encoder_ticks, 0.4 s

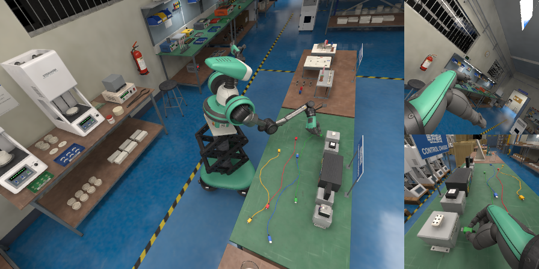R joints 54 0 -5 65 -49 -115 142, 609 -354 47, 37 -47 -80, -80 -60 -1, 1, tips 16 36 122, 16 59 124, 7 45 63, -10 43 56, -22 42 51. L joints 38 24 20 141 -53 -85 83, 382 528 465, 70 71 -7, 64 -66 -39, 96, tips 15 12 123, 21 -106 124, 4 -106 125, -13 -107 122, -28 -104 102. Torso joints 151. Base. Camera -282 -1196 1170, 7 73 -68, 95 -25 -18
2668,2046,1987,2793,1493,744,3665,1,16,36,122,16,59,124,7,45,63,-10,43,56,-22,42,51,2482,2317,2276,3657,1449,1084,2988,96,15,12,123,21,-106,124,4,-106,125,-13,-107,122,-28,-104,102,151,0,0,2048

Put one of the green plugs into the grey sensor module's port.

2696,2050,1993,2729,1495,774,3691,0,19,70,104,24,21,101,7,45,63,-11,43,56,-21,41,51,2482,2317,2276,3657,1450,1084,2988,96,15,12,123,21,-106,124,4,-106,125,-13,-107,122,-28,-104,102,151,0,0,2048
